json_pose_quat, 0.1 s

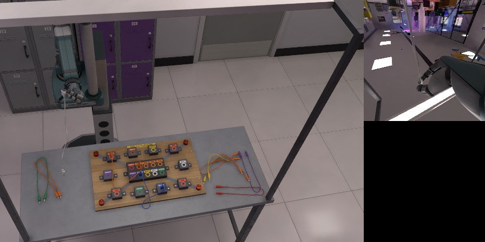R 47 556 684, 45 45 77, -71 71 0, 5, tips 13 33 124, 16 61 125, 7 45 65. Base. Camera -63 1666 1846, -21 -60 -77, -97 21 10
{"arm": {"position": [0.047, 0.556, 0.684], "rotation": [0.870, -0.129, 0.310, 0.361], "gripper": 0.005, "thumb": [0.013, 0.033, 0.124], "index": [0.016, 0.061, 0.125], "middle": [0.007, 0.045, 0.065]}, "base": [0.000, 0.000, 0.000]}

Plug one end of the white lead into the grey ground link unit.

{"arm": {"rotation": [0.870, -0.128, 0.310, 0.360], "gripper": 0.000, "thumb": [0.014, 0.038, 0.123], "index": [0.017, 0.056, 0.124]}, "base": [-0.055, 0.000, 0.009]}
